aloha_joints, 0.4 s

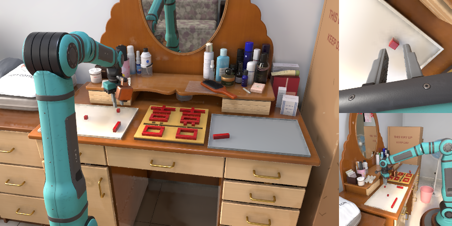R joints -1 6 108 0 66 135, 691 10 54, 0 -1 -100, 72 -69 0, 26. Camera -554 -416 696, 87 12 -48, 13 -99 -2
[-0.017, 0.105, 1.883, -0.006, 1.150, 2.358, 0.24]

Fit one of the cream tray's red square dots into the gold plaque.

[-0.024, 0.106, 1.892, -0.003, 1.136, 2.402, 0.24]
